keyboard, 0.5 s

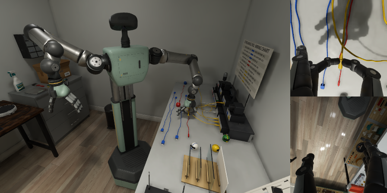R -435 397 625, 0 100 0, 100 0 10, 126, tips 0 -75 145, 23 74 147, 0 74 147, -23 74 147. L 349 692 977, -5 100 3, 97 5 -24, 2, tips 0 16 129, 23 -87 141, 0 -4 132, -23 -79 145. Base. Camera 764, -1 46 89, 100 2 0

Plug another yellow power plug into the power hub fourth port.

L> d37 r29 s29 q25 x2
